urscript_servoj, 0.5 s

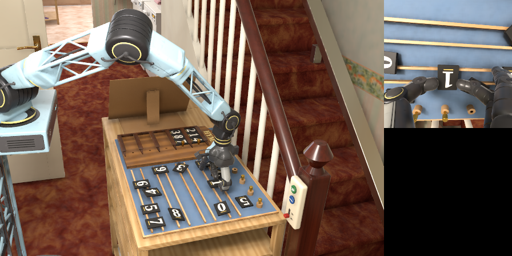R joints 35 60 37 94 -44 42 -75, 758 -106 27, -1 6 -100, -12 99 6, 37, tips 0 -32 158, 30 105 171, 0 28 160, -30 106 171. Torso joints 638. Camera 387 -1372 936, 18 87 -46, 98 -19 3
servoj([0.6089, 1.0406, 0.6383, 1.6464, -0.7710, 0.7381, -1.3074])
rq_move(194)
set_thumb([0.000, -0.032, 0.158])
set_index([0.030, 0.105, 0.171])
set_middle([0.000, 0.028, 0.160])
set_ring([-0.030, 0.106, 0.171])
set_torso([0.638])

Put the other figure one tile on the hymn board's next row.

servoj([0.5851, 0.9449, 0.6685, 1.7979, -0.7395, 0.6826, -1.2167])
rq_move(219)
set_thumb([0.000, -0.028, 0.156])
set_index([0.030, 0.098, 0.175])
set_middle([0.000, 0.021, 0.158])
set_ring([-0.030, 0.098, 0.175])
